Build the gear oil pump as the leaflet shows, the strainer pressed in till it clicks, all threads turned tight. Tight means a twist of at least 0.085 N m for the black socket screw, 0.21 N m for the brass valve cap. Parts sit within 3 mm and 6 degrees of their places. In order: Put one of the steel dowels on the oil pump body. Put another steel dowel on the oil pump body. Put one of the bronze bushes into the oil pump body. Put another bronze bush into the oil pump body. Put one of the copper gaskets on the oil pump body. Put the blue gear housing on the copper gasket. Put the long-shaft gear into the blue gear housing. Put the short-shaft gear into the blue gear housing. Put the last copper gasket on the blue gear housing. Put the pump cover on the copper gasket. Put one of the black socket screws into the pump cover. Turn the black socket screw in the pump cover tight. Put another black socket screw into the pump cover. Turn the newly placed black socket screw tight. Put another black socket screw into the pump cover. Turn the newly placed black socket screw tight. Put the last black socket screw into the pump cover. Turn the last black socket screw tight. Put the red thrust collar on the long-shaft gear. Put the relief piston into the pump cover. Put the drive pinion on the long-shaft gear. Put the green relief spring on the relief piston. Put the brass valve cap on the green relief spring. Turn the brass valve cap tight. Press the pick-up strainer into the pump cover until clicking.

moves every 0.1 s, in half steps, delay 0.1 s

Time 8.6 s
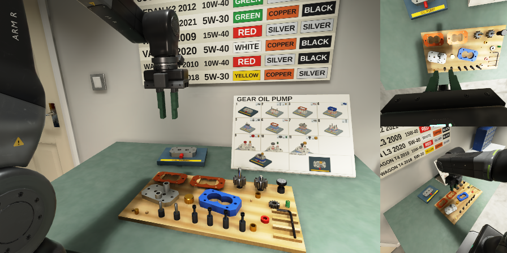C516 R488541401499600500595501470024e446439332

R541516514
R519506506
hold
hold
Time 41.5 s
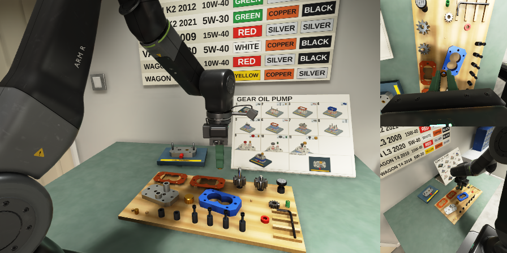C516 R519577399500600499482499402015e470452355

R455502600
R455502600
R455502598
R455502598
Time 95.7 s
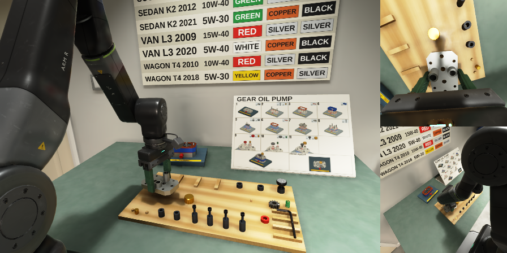C516 R475592404500600500447500415068e450454366

R519454586500486500500
R522468595500486500500
R522468595502486500500
R520468593502484500500
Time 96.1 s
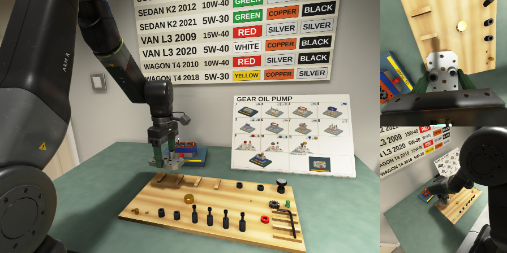C516 R479583422500600499456499410068e450454367

R520468593502484500500
R520468595502484500500
R522468595500484498500
R522468595500486498500
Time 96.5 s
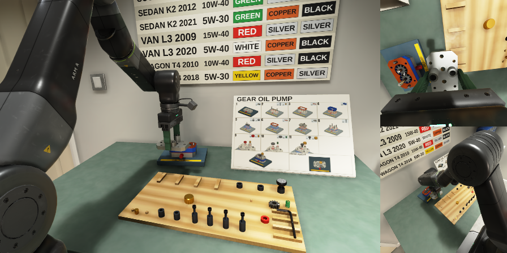C516 R484576443499600500467499406068e452461375

R520470595502486500500
R520470593502484500500
R521476591502484500500
R518504578502488500500
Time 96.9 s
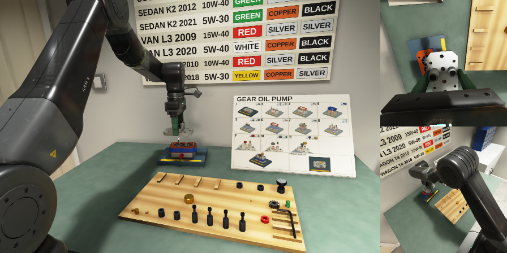C516 R489570464500600500478499402068e454471386

R514534558500492500500
R507542531500494500500
R501534510
R498516498
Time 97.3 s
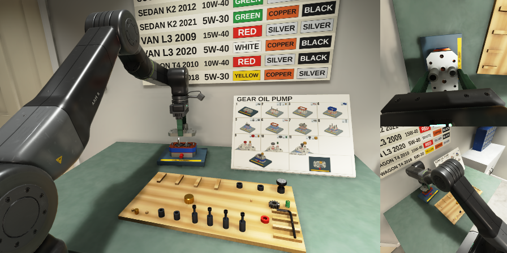C516 R491577475499600499484499401068e456484395

R498504496
hold
hold
R500504498502502498500
R500512498
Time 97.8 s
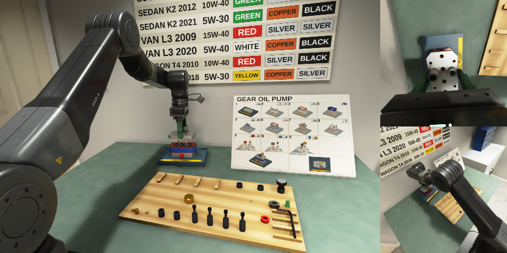C516 R491578475500600500484499401068e457485396

R498518498
R498522498
R500526498
R500526498
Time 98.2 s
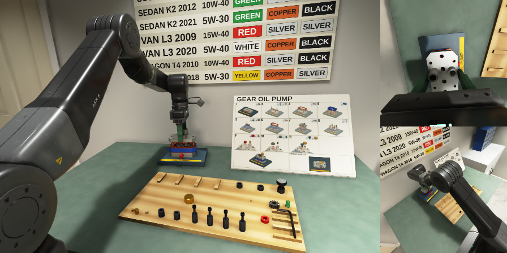C516 R491583475500600500483500401068e457486397

R500522498
R498516498
R498508498
hold
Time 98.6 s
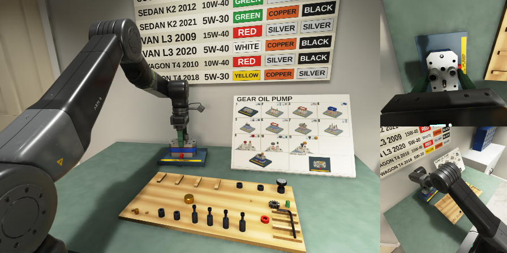C516 R491588475500600500483500401068e457489398

hold
R500502498500500500510
hold
hold
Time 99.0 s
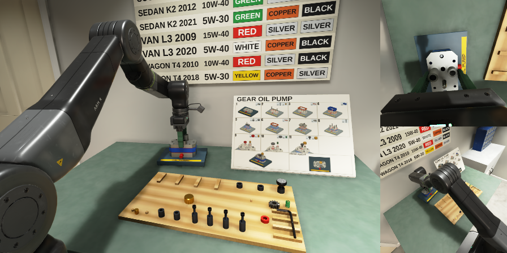C516 R491588475500600500483500401068e457489399

hold
hold
hold
hold
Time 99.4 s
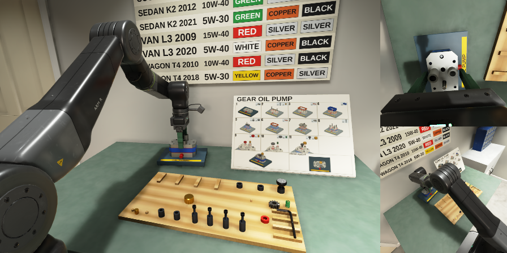C516 R491589475500600500483500401078e457489399

hold
R498474498
R498446498
R500418496
R501406490500496500500
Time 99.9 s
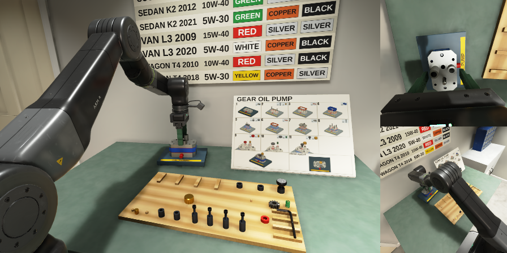C516 R491583475500600500483500401078e457486397

R503406468500482500500
R504422440500466500500
R507458412500452500500
R509492396500442500500
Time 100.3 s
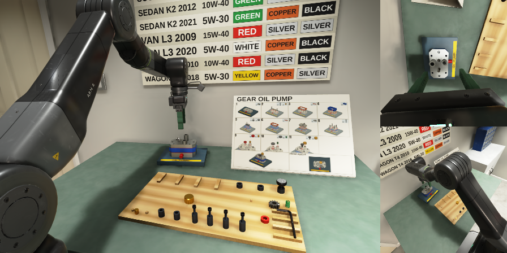C516 R492565468500600500497501400078e456474388

R510510390500438500500
R510514388498438500500
R510516388498438500500
R510518390500438500500
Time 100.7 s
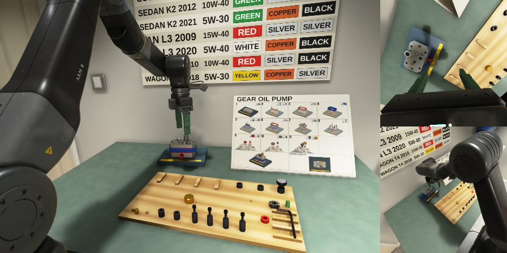C516 R494565445500600501541501409078e456460374

R510518390500438500500
R510516390498438500500
R510516390498438500500
R510516390500438500500
